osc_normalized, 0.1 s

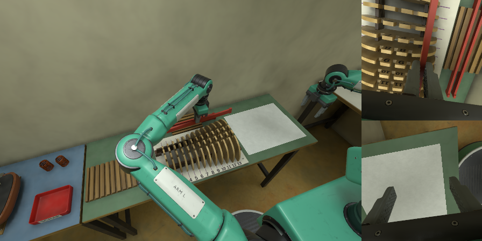R 493 -411 981, 0 0 -100, -100 1 0, 82. L 609 179 1016, 1 6 -100, 100 -2 1, 7. Base. Camera 106 392 1646, 63 -17 -76, -31 -95 -5

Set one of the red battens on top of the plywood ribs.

[0.000, 0.000, 0.000, 0.000, 0.000, 0.000, -0.49, -0.121, 0.001, -0.003, -0.016, 0.002, 0.006, 0.92, 0.000, 0.000, 0.000]
